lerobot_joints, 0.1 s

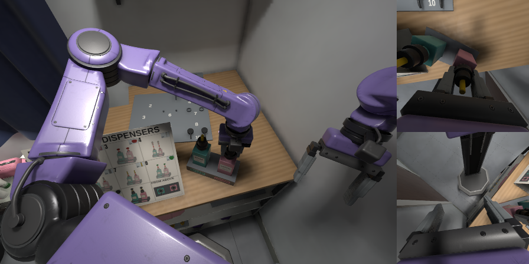R joints 162 -4 14 109 36 -97 41, 362 -146 312, -48 0 -88, 0 100 0, 94. L joints 111 31 62 111 -55 -81 -62, 436 78 166, 0 0 -100, 36 -93 1, 40. Torso joints 773. Base. Head 28 54. Camera 115 34 699, 52 27 -81, 46 -89 0
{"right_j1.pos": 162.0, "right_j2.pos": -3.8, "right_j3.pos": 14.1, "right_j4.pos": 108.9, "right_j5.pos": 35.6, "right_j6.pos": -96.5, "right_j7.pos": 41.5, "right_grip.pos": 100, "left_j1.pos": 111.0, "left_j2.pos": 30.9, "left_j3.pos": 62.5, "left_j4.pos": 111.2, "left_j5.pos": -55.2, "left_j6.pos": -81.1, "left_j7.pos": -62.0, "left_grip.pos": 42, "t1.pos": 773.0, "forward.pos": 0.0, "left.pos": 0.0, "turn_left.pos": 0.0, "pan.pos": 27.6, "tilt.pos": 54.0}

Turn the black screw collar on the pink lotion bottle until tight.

{"right_j1.pos": 162.0, "right_j2.pos": -3.8, "right_j3.pos": 14.1, "right_j4.pos": 108.8, "right_j5.pos": 35.6, "right_j6.pos": -96.6, "right_j7.pos": 41.5, "right_grip.pos": 100, "left_j1.pos": 111.0, "left_j2.pos": 30.5, "left_j3.pos": 62.4, "left_j4.pos": 110.9, "left_j5.pos": -54.7, "left_j6.pos": -81.6, "left_j7.pos": -62.2, "left_grip.pos": 55, "t1.pos": 772.9, "forward.pos": -0.1, "left.pos": -0.1, "turn_left.pos": 0.0, "pan.pos": 27.6, "tilt.pos": 53.9}
